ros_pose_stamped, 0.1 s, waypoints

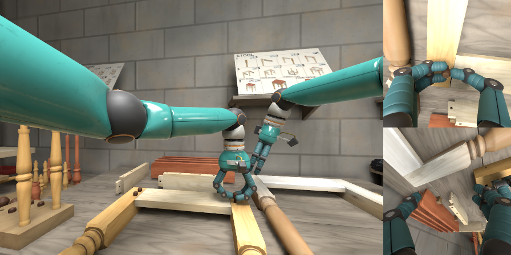R 731 -105 825, 23 28 -93, -93 36 -12, 98, tips 0 -58 145, 12 56 147, -12 57 147. L 615 -19 743, 1 -2 -100, -13 99 -2, 3, tips 0 13 128, 12 -8 130, -12 -8 130. Base. Head 12 0. Camera 180 19 958, 98 21 -1, 21 -98 0
right_pose: {position: {x: 0.7308, y: -0.1055, z: 0.8252}, orientation: {x: -0.565, y: 0.804, z: 0.050, w: 0.177}}
right_gripper: {position: 0.0975}
right_thumb: {thumb_x: 0.0000, thumb_y: -0.0582, thumb_z: 0.1453}
right_index: {index_x: 0.0115, index_y: 0.0562, index_z: 0.1470}
right_middle: {middle_x: -0.0115, middle_y: 0.0567, middle_z: 0.1469}
left_pose: {position: {x: 0.6148, y: -0.0189, z: 0.7430}, orientation: {x: -0.066, y: 0.998, z: -0.012, w: 0.005}}
left_gripper: {position: 0.0032}
left_thumb: {thumb_x: 0.0000, thumb_y: 0.0126, thumb_z: 0.1282}
left_index: {index_x: 0.0115, index_y: -0.0078, index_z: 0.1301}
left_middle: {middle_x: -0.0115, middle_y: -0.0075, middle_z: 0.1303}
base: {forward: 0.0000, left: 0.0000, turn_left: 0.000}
head: {pan: 0.211, tilt: 0.008}

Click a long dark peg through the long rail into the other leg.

right_pose: {position: {x: 0.7307, y: -0.1050, z: 0.8242}, orientation: {x: -0.566, y: 0.803, z: 0.054, w: 0.177}}
right_gripper: {position: 0.0986}
right_thumb: {thumb_x: 0.0000, thumb_y: -0.0586, thumb_z: 0.1452}
right_index: {index_x: 0.0115, index_y: 0.0565, index_z: 0.1470}
right_middle: {middle_x: -0.0115, middle_y: 0.0571, middle_z: 0.1469}
left_pose: {position: {x: 0.6146, y: -0.0183, z: 0.7376}, orientation: {x: -0.066, y: 0.998, z: -0.010, w: 0.003}}
left_gripper: {position: 0.0000}
left_thumb: {thumb_x: 0.0000, thumb_y: 0.0103, thumb_z: 0.1272}
left_index: {index_x: 0.0115, index_y: -0.0063, index_z: 0.1295}
left_middle: {middle_x: -0.0115, middle_y: -0.0041, middle_z: 0.1289}
base: {forward: -0.0002, left: 0.0000, turn_left: 0.000}
head: {pan: 0.217, tilt: 0.008}
